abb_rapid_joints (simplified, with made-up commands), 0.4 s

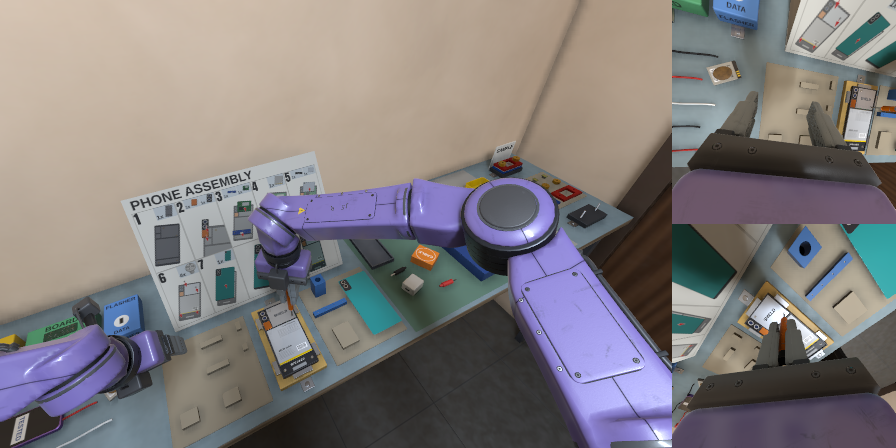R joints 105 10 63 76 87 84 57, 545 -14 893, 0 0 -100, -39 -92 0, 11. L joints 141 55 26 137 47 57 85, 455 224 909, 49 -3 -87, 22 -96 15, 70. Torso joints 726. Base. Camera 131 -19 1449, 73 -17 -66, -22 -97 0
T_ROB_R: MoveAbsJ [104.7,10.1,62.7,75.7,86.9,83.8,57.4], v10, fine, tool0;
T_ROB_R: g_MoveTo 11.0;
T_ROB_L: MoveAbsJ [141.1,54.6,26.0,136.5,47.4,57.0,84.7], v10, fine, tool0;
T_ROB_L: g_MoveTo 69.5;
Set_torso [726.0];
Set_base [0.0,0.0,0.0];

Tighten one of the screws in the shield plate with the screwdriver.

T_ROB_R: MoveAbsJ [104.0,10.9,63.6,76.5,85.3,84.2,117.5], v10, fine, tool0;
T_ROB_R: g_MoveTo 0.0;
T_ROB_L: MoveAbsJ [141.1,54.5,26.1,136.4,47.5,56.9,84.7], v10, fine, tool0;
